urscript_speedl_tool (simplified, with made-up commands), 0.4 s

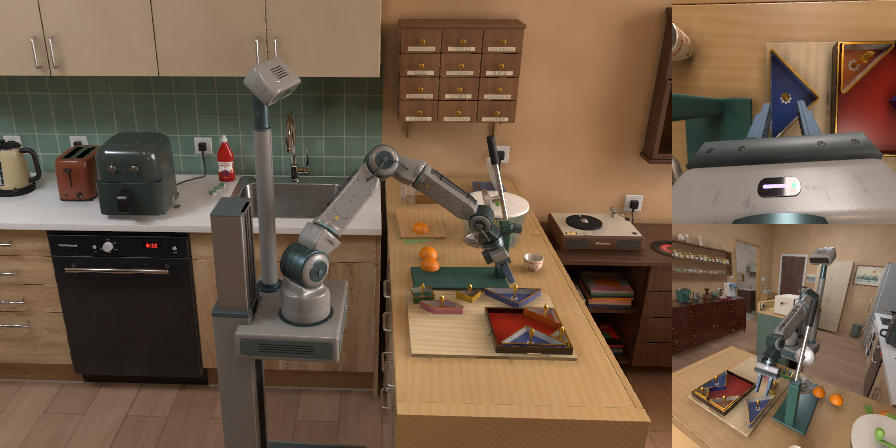R 542 1011 1887, 46 89 2, 4 0 -100, 37. Base. Camera 1108, 0 40 92, 100 1 0

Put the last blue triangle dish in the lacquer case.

speedl(in_tool([0.002, 0.007, 0.090, 0.00, 0.00, 0.00]), a=5)
rq_move(170)
set_base([0.000, 0.000, 0.000])
